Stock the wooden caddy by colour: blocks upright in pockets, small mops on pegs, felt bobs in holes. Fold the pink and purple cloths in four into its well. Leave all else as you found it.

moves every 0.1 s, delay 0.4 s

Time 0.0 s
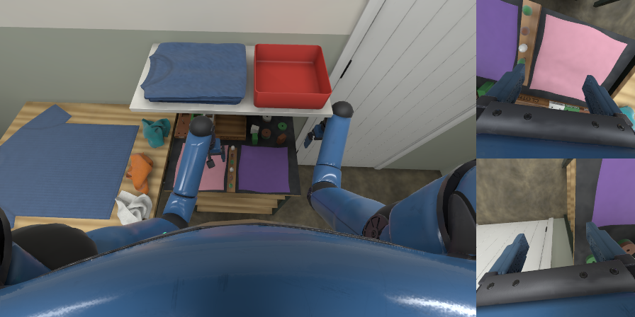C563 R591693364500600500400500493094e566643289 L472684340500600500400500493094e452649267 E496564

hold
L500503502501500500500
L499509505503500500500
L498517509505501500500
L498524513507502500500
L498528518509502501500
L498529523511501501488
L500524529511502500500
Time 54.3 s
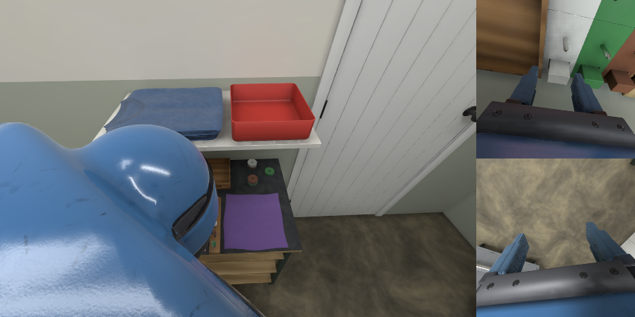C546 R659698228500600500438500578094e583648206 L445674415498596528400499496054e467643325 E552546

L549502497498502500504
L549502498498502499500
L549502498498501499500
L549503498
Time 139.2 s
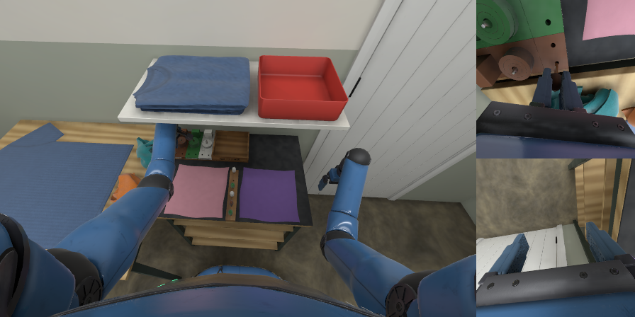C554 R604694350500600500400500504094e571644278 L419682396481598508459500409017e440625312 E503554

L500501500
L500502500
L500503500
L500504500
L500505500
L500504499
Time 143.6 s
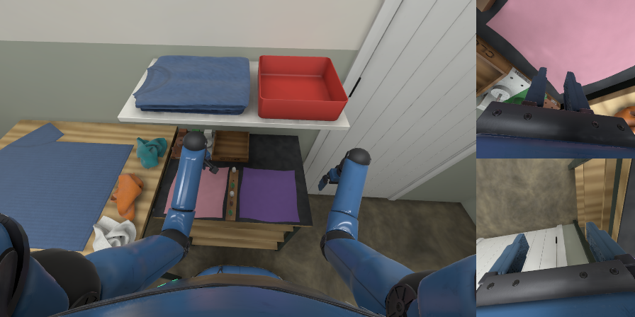C554 R604694350500600500400500504094e571644278 L458675360487598516423501436030e452647277 E503554

L535500467500509499500
L532500469499509499500
L529501473499508500500
L523501479500506500500
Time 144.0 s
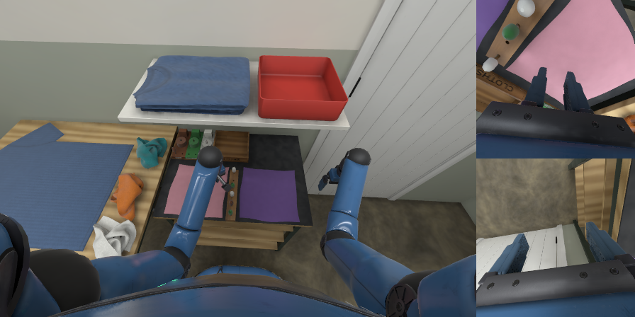C554 R604694350500600500400500504094e571644278 L474676346490598517414500449030e454650267 E503554

L516500486500504499500
L508500493
hold
hold
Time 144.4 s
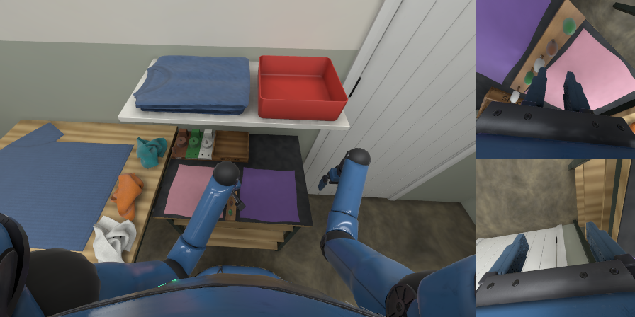C554 R604694350500600500400500504094e571644278 L488676332492598518408500461030e455651259 E503554

L500500500500501500500
hold
hold
L500502500
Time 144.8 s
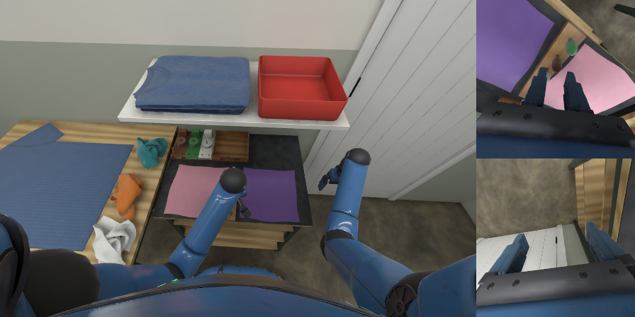C554 R604694350500600500400500504094e571644278 L492676328493598519407500464030e454651258 E503554

L500505500
L500508500
L500510499
L500511499
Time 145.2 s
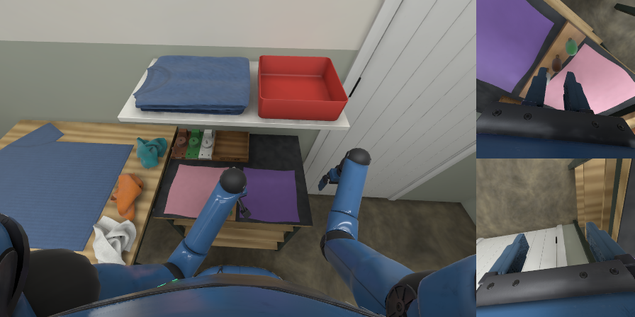C554 R604694350500600500400500504094e571644278 L492676328493598519406500465030e454651258 E503554

L500512500
L500512500
L500511499
L500509499
